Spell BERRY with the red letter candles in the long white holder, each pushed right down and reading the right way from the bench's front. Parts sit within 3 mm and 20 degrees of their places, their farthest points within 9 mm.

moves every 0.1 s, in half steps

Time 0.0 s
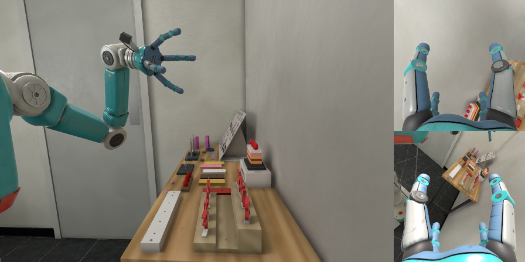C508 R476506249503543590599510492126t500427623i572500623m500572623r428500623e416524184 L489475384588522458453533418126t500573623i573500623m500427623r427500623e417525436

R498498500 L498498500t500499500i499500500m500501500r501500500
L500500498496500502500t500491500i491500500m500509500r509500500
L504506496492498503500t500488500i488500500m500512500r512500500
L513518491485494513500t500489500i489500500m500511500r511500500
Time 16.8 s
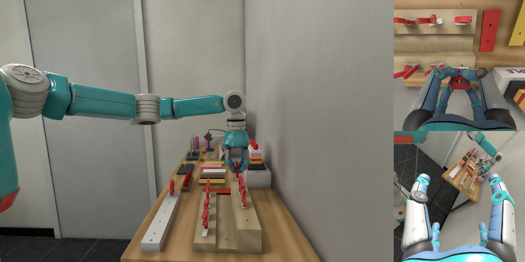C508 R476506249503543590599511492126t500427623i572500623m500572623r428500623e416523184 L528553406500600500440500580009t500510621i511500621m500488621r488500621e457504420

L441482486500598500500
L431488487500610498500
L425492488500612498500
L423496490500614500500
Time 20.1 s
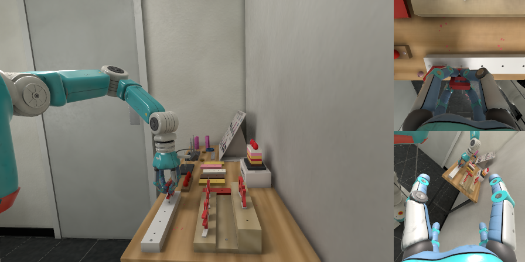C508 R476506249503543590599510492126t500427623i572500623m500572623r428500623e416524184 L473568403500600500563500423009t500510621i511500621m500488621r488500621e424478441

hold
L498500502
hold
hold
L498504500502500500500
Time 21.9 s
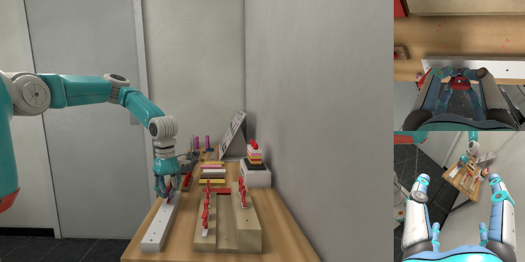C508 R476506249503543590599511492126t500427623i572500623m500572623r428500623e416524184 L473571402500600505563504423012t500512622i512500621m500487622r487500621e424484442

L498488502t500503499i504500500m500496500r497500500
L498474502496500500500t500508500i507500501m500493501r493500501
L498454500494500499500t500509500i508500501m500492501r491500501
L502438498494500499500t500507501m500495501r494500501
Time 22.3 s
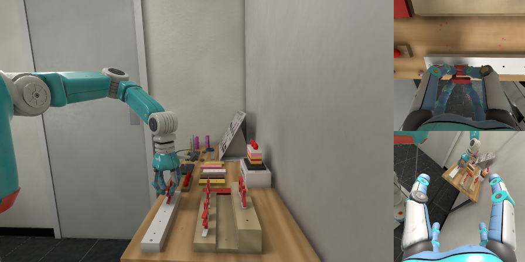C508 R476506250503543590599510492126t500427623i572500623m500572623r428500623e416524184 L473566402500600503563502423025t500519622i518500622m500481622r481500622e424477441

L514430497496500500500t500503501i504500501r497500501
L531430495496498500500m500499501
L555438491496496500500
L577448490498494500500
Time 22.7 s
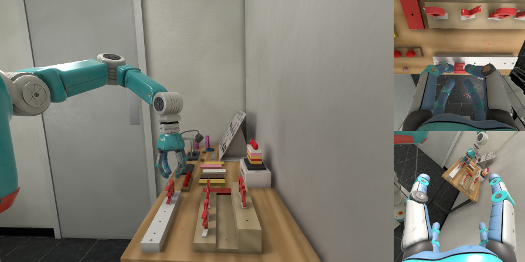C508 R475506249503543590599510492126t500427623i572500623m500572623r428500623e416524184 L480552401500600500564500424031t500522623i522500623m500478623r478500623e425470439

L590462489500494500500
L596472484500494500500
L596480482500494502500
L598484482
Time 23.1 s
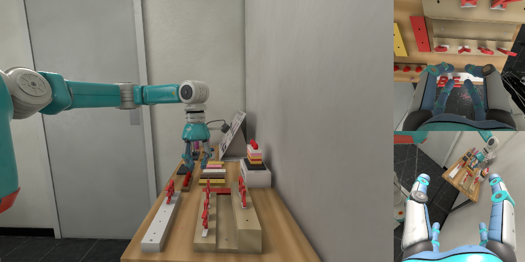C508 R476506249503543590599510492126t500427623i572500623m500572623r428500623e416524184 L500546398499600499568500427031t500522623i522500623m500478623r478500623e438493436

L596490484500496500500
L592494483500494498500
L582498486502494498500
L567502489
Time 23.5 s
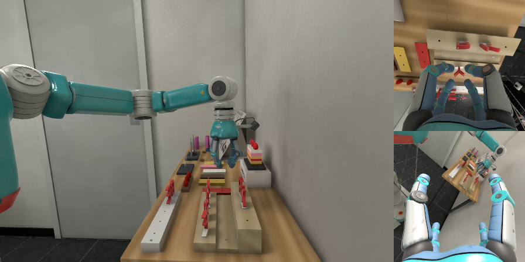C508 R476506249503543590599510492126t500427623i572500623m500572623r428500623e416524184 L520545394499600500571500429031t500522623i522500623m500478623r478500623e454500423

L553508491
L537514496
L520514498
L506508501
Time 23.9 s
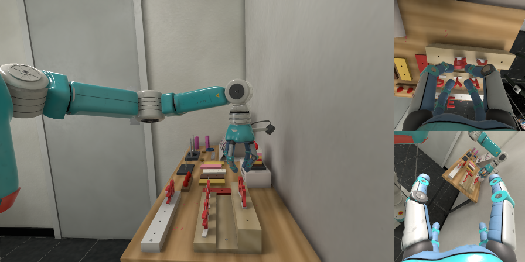C508 R476506249503543590599511492126t500427623i572500623m500572623r428500623e416524184 L529548393499600500571500430031t500522623i522500623m500478623r478500623e461502416

L500504500
L498502500
hold
hold
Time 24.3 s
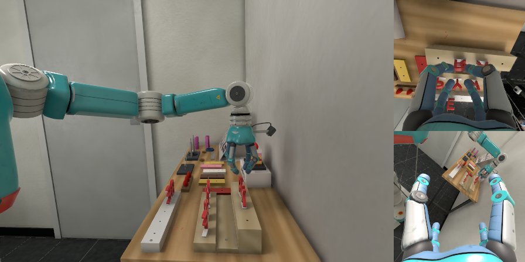C508 R476506249503543590599511492126t500427623i572500623m500572623r428500623e416524184 L529549393500600500571500430031t500522623i522500623m500478623r478500623e461503416

hold
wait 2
L498506502
L496516502t500497500i497500500m500503500r503500500
L496530500t500496499i494500498m500507498r506500498
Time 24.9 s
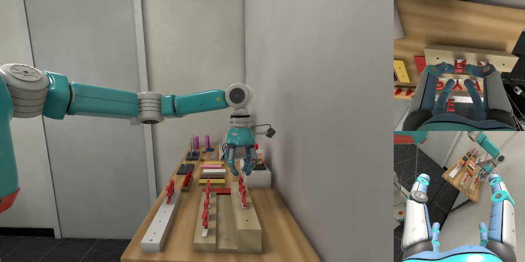C508 R476506249503543590599511492126t500427623i572500623m500572623r428500623e416524184 L529551393500600500571500430030t500522623i522500623m500478623r478500623e461503416

L498540500t500497500i497500500m500503500r503500500
L498542500t500498499i497500499m500504499r503500499
L500534502t500494497i491500496m500509496r509500496
L500522500t500496501i497500501m500504501r503500501
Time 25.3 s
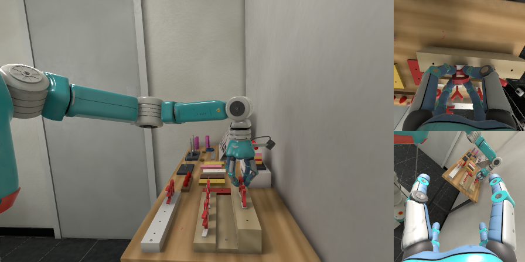C508 R476506250503543590599511492126t500427623i572500623m500572623r428500623e416524184 L529559393500600500571500429019t500517622i516500621m500484622r484500621e460507415

L498512500t500498502
Lt500499502i505500502m500495502r495500502
L498500502t500496500
Lt500495500r497500500
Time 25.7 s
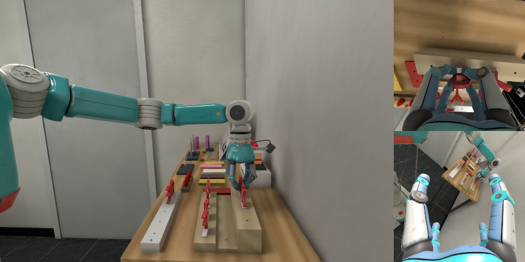C508 R476506250503543590599511492126t500427623i572500623m500572623r428500623e416524184 L529561393500600500571500429017t500514623i517500623m500483623r483500623e460508415

Lt500495500
L498496500t500495500
L498492500t500497500m500501500
L498486500t500494496i490500496m500511496r510500496
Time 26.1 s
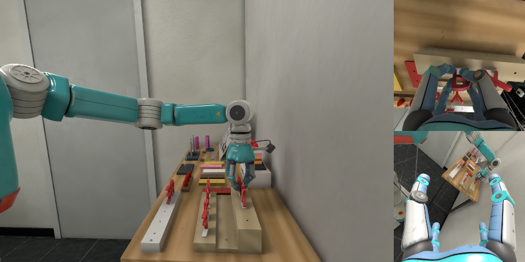C508 R476506249503543590599511492126t500427623i572500623m500572623r428500623e416524184 L529561393500600500571500429014t500509624i519500623m500481623r481500623e460508415

L498472500t500488492i482500491m500520490r519500490
L496462500t500485489i478500487m500523486r524500486
L479460490i485500492m500518489r521500488
L458464480500502500500i487500492
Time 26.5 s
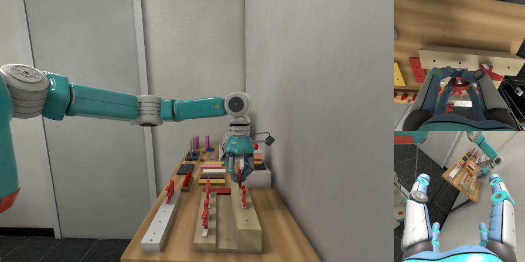C508 R476506249503543590599511492126t500427623i572500623m500572623r428500623e416524184 L527555392500600500571500429007t500508622i510500619m500487621r486500621e459505417

L432474475500504500500t500486491r519500489
L410484477500506500500e447498551
L397492484498506500500
L394496491
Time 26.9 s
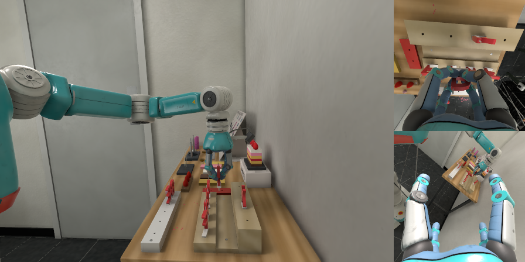C508 R476506249503543590599511492126t500427623i572500623m500572623r428500623e416524184 L510552387501600500568500427007t500508622i510500620m500487621r486500621e449503427

L394500495500506502500
L396506500500508502500
L399510506500506500500i487501492m499517490r519501489
L402514510500504500500i487501492m499517490r519501489
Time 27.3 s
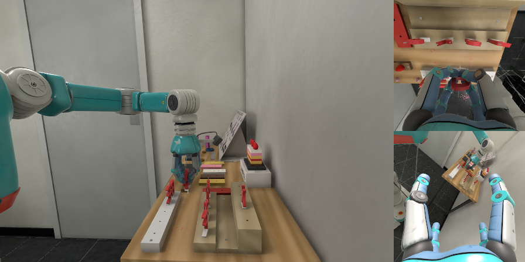C508 R476506250503543590599511492126t500427623i572500623m500572623r428500623e416524184 L488553388500600500565500424007t500508622i510500620m500487621r486500621e435495437

L417520510500504500500i487502492m499517490r519502489
L433528509500504500500i487502492m499517490r519502489
L455532508i487502492m499517490r519502489
L473532505i487502492m498517490r519502489
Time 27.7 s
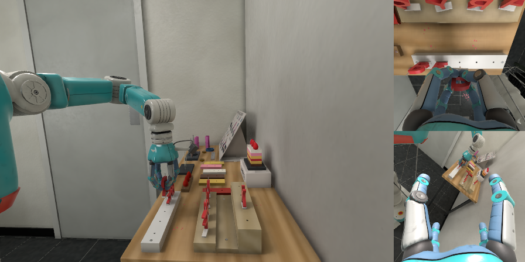C508 R476506250503543590599510492126t500427623i572500623m500572623r428500623e416524184 L473559389500600500563500422007t500508622i510500620m500487621r486500621e426485441

L488526503i487502492m498517490r519502489
L496516502i487502492m498517490r519502489
L498508502i486503492m498517490r519503489
Li486503492m498517490r519503489
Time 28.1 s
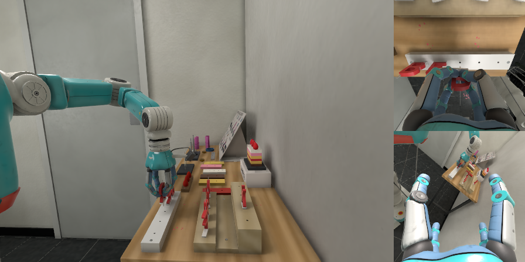C508 R476506250503543590599511492126t500427623i572500623m500572623r428500623e416524184 L471563390500600500563500422007t500508622i510500620m500487621r486500621e425487441

Lt499486491i486503492m498517491r519503489
Lt499486491i486503492m498517491r519503489
Li486503491m498517490r519503488
Lt499486491i486503491m498517490r519503489
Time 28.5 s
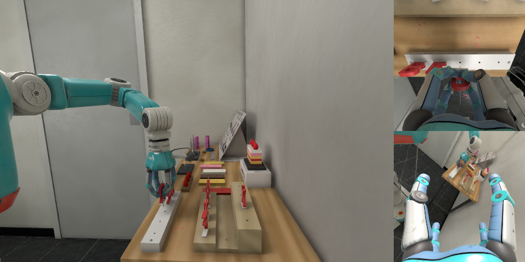C508 R476506249503543590599510492126t500427623i572500623m500572623r428500623e416524184 L471564390500600500563500422007t500508622i510500620m500487622r486500621e425487441

Lt499486491i486503491m498517490r519503489
Lt499486491i486504491m498517490r519503489
L500498500i486504491m497516490r519504488
L502502500t499486490i486504491m497516490r519504488
L504506500t499486490i486504491m497516490r520504488
L502510500t499486490i487504491m497516490r519504488
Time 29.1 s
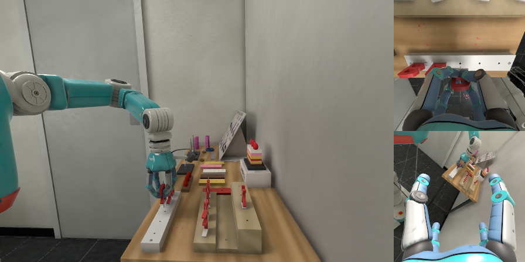C508 R476506249503543590599510492126t500427623i572500623m500572623r428500623e416524184 L472565390500600500563500422007t500508622i510500620m500487621r486500621e426489441

L502512500t499486491i487504492m497516491r519504489
L500510500t499486491i487504492m497516491r520504489
L498508500t499486491i487504491m497516491r520504488
L498506500t499486491i487504491m497516491r520504488
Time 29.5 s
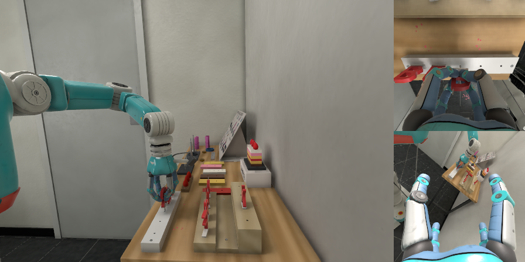C508 R476506250503543590599510492126t500427623i572500623m500572623r428500623e416524184 L472567390500600500563500422007t500508622i510500620m500487621r486500621e426492441

L500508500t499486491i487504491m497516491r520504488
Lt499486491i487504492m497515491r520504488
Lt499486491i487504492m497515491r520504488
Lt499486491i487504492m497515491r520504488
Lt499486491i487505492m497515492r520504488
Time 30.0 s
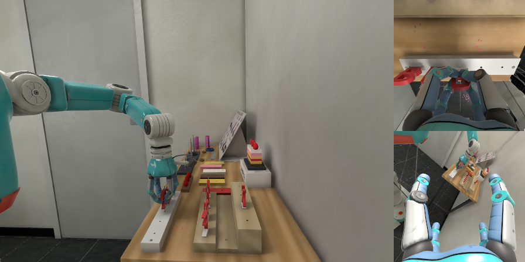C508 R476506249503543590599510492126t500427623i572500623m500572623r428500623e416524184 L472568390500600500563500422008t500508622i510500619m500487621r486500621e426493441

Lt499486491i487505492m497515492r520505488
L498504502498496502500t499486491i487505492m497515492r520505488
L498510502498494502500t499486491i487505492m497515492r520505488
L498514502498492502500t499486491i487505492m497515492r520505488
L498516502498492502500t499486491i487505492m497515492r520505488
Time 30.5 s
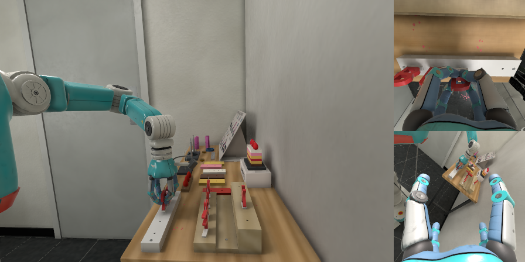C508 R475506249503543590599510492126t500427623i572500623m500572623r428500623e416524184 L472570390499600499566500425008t500508622i510500619m500487621r486500621e426494441

L498518502498494500500t499486491i487505492m496515492r520505488
L498516502t499486491i487505492m496515492r520505488
L498512502500498500500t499486491i487505492m496514492r520505488
L498514502t499486491i487505492m496514492r519505489
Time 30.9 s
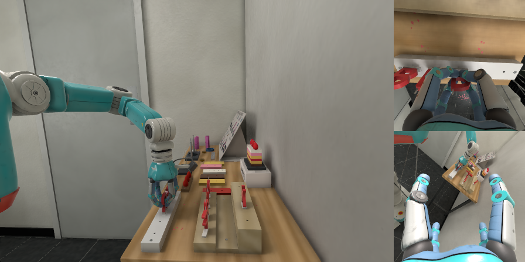C508 R475506249503543590599510492126t500427623i572500623m500572623r428500623e416524184 L472571390500600498568499427008t500508622i510500619m500487621r486500621e426495441

Lt499486491i487505492m496514492r519505489
Li486500491m500519488
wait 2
L498506502t500493496i493500496m500510495r510500495
L498500502t500500501i499500500m500501500r501500500
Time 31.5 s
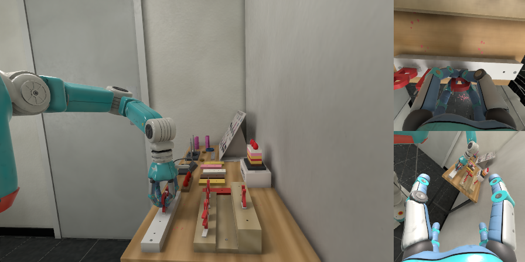C508 R475506249503543590599510492126t500427623i572500623m500572623r428500623e416524184 L472572390499600498568499427008t500508622i510500619m500487621r485500621e426495441

L498498502t500502500i501500500m500499500r499500500
L498496500t500502499i503500500m500497500r498500500
L498486500500502500500t500503499i504500500m500496500r497500500
L498472500500504500500t500510500i509500501m500492500r493500500
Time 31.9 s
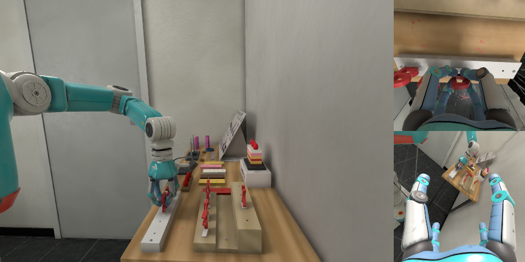C508 R476506250503543590599511492126t500427623i572500623m500572623r428500623e416524184 L472570390499600498567499426016t500512622i514500619m500483621r482500621e426494441

L498452500502506498500t500513501i511500503m500492501r491500501
L502438498502508498500t500509501i508500503m500495502r494500502
L519440494502508500500i503500502m500499501r499500501
L538450486502508500500m500500501r502500501
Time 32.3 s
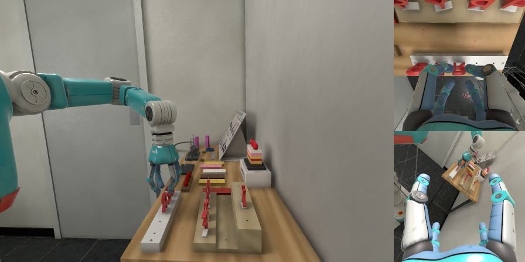C508 R475506249503543590599510492126t500427623i572500623m500572623r428500623e416523184 L475558389500600500563500423032t500523623i522500622m500477623r476500623e427487441

L561466476500508500500
L575478471500508500500
L577486470500508500500i500500501
L573492471500508500500
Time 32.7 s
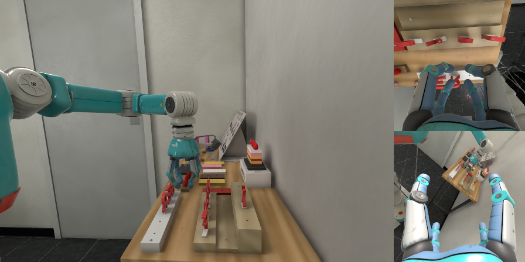C508 R476506249503543590599510492126t500427623i572500623m500572623r428500623e416524184 L491554383500600500559500419032t500523623i522500623m500477623r477500623e438498435

L565498474500506500500
L553504477500504500500
L540508484
L527512489
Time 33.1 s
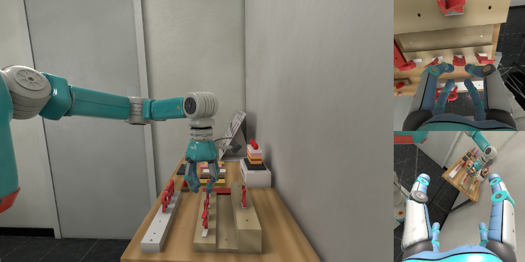C508 R476506249503543590599511492126t500427623i572500623m500572623r428500623e416524184 L502556378499600500557500418032t500523623i522500623m500477623r478500623e448505428

L515510495
L504508498
hold
L498502502
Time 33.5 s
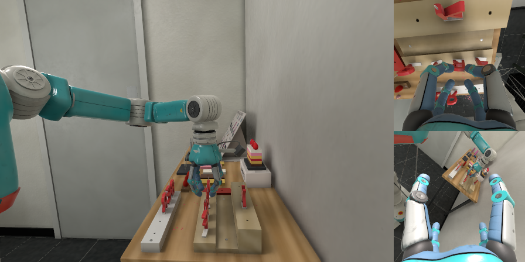C508 R476506249503543590599510492126t500427623i572500623m500572623r428500623e416524184 L503557378500600500557500418032t500523623i522500623m500477623r478500623e449507426

L498500502
hold
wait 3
L496506500
L494516499t500497500i497500500m500504500r503500500
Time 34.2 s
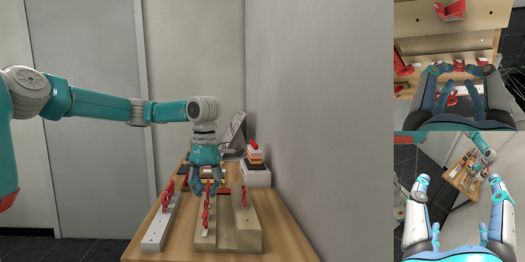C508 R476506249503543590599511492126t500427623i572500623m500572623r428500623e416524184 L503558378500600500557500418032t500523623i522500623m500477623r478500623e449507426

L494532499t500496499i493500498m500506498r506500498
L496542500t500498500i496500500m500503500r503500500
L498542500t500499500i496500499m500503499r503500499
L498534500t500494498i491500496m500509497r509500497
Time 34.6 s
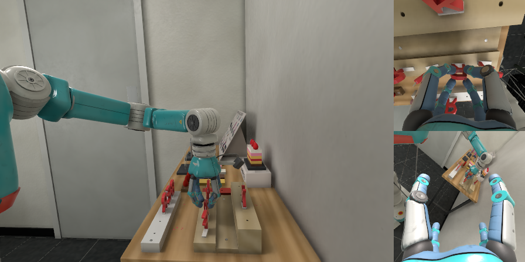C508 R476506250503543590599511492126t500427623i572500623m500572623r428500623e416524184 L502566378500600500557500418025t500520623i517500623m500481623r481500623e448511426

L498524500t500496500i496500500m500504500r504500500
L500514502t500497501m500502501r502500501
Lt500498502i504500502m500496502r501500502
L498500500t500497501r503500501
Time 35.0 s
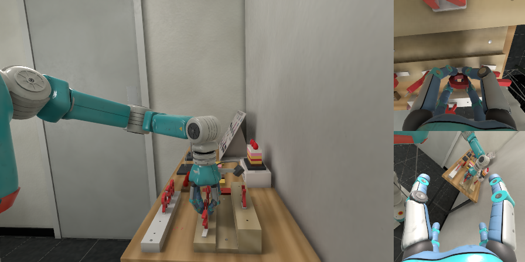C508 R476506249503543590599510492126t500427623i572500623m500572623r428500623e416524184 L502571378500600500557500418017t500515623i514500623m500485623r486500623e448513425

Lt500495500r504500500
Lt500498499i499500499m500502499r502500499
Lt500493496i489500495m500512495r510500494
L498492502t500487492i480500489m500520489r519500488
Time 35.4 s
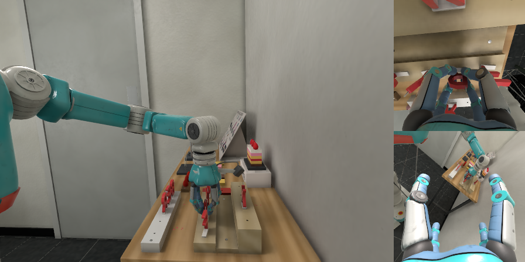C508 R476506249503543590599511492126t500427623i572500623m500572623r428500623e416524184 L502571378500600500557500418014t500513623i514500622m500486622r488500623e448513425

L498486502t500484490i478500487m500522487r523500485
L500472500i481500489m500518489
L498464500500504500500r521500486
L494464499500518498500
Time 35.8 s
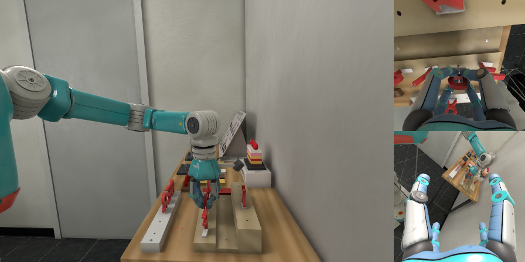C508 R476506249503543590599511492126t500427623i572500623m500572623r428500623e416524184 L502566378500600500556500417010t500511622i511500621m500488621r489500622e448510426

L486472501500536500500
L476478500500566500500
L468484501500592500500
L460486500498604500500
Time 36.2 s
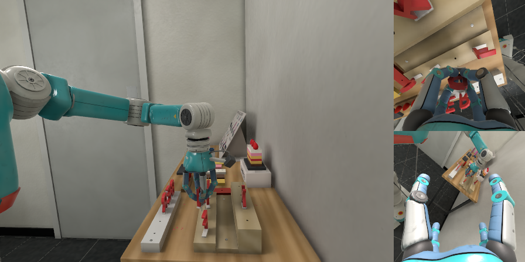C508 R476506249503543590599511492126t500427623i572500623m500572623r428500623e416524184 L498562378500600500513500401010t500511622i511500621m500488621r489500622e446506429

L456488500498606500500
L452490499500606498500e476480520
L450492499500606498500
L452492499498606500500
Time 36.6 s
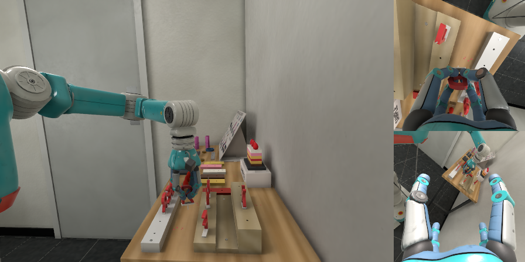C508 R476506249503543590599510492126t500427623i572500623m500572623r428500623e416523184 L488560378500600500439500421010t500511622i511500621m500488621r489500622e441500433

L456494500500606500500
L458498500500606500500
L462498500500606500500t500486492i481501488m499518489r521501486
L466498501500606500500i481501488m499518489r521501486
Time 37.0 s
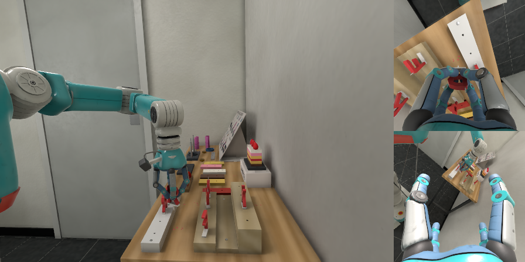C508 R476506249503543590599511492126t500427623i572500623m500572623r428500623e416523184 L479560378500600500401500487010t500511622i511500621m500488621r489500622e437495436

L468500499498606500500i481501488m498518489r521501486
L472502499498606500500i481501488m498518489r521501486
L476504500500602498500i481501488m498518489r521501486
L480506500500580498500i481501488m498518489r521501486
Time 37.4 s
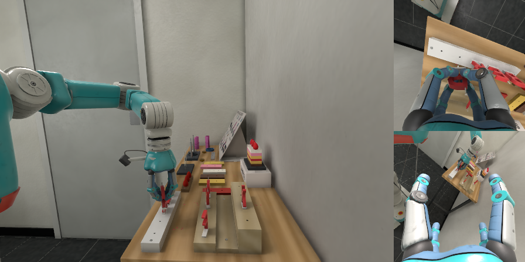C508 R476506250503543590599511492126t500427623i572500623m500572623r428500623e416523184 L473561378500600500420500560010t500511622i511500621m500488621r489500622e435491437

L486506501500552500500i481501488m498518489r521501487
L492508501500526500500i481501488m498518489r521501487
L496508500500508500500i481501488m498518489r521501487
Li481502488m498518489r521502486
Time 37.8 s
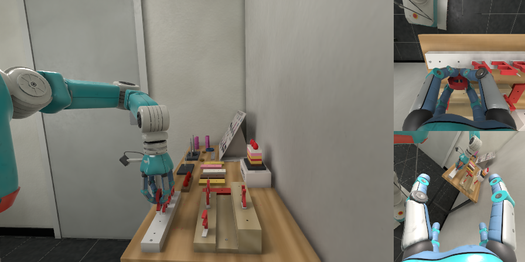C508 R476506250503543590599510492126t500427623i572500623m500572623r428500623e416523184 L471563378500600500437500578010t500511622i511500621m500488621r489500622e434491438

L498502500t499486492i481502488m498518489r521502486
Lt499486492i481502488m498518489r521502487
Lt499486492i481502488m497518489r521502487
Lt499486492i481502488m497518489r521502487
Lt499486492i481502488m497518489r521502487
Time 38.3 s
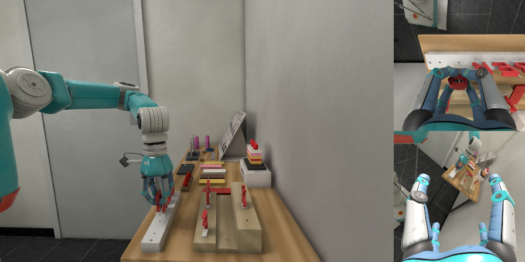C508 R476506249503543590599510492126t500427623i572500623m500572623r428500623e416523184 L471563378500600500437500577010t500511622i511500621m500488621r489500622e435492438

Lt499486492i481502488m497518489r521502487
Lt499486492i481502488m497518489r521502487
Lt499486492i481502488m497518489r521502487
Lt499486492i481502488m497518489r521502487
Lt499486492i481502488m497518489r521502487
L498502502t499486492i481502488m497518489r521502487
L498508502t499486492i481502488m497518489r521502487
L498512502t499486492i481502488m497518489r521502487
